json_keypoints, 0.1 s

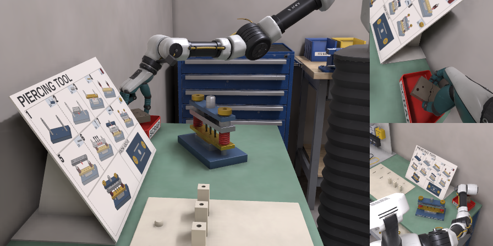R 528 -621 927, -1 0 -100, 91 -40 -1, 46, tips 15 15 125, 23 76 126, 6 76 126, -10 43 56, -22 42 50. Base. Camera 1341 159 1263, -77 -56 -31, -58 81 -2
{"arm": {"points": [530.1, -621.7, 1047.3, 498.3, -607.8, 927.8, 558.5, -634.4, 926.8], "thumb": [15.1, 14.9, 124.6], "index": [23.5, 75.7, 125.7], "middle": [6.4, 75.7, 125.6], "ring": [-9.7, 43.5, 55.6], "little": [-21.8, 41.8, 50.4]}, "base": [0.0, 0.0, 0.000]}

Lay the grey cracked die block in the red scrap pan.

{"arm": {"points": [530.0, -621.7, 1049.6, 504.8, -610.7, 930.0, 551.7, -631.4, 929.2], "thumb": [18.5, 52.1, 114.5], "index": [21.7, 56.7, 121.5], "middle": [5.5, 56.7, 119.3], "ring": [-9.8, 43.7, 55.5], "little": [-21.5, 41.9, 50.4]}, "base": [0.1, 0.0, 0.000]}
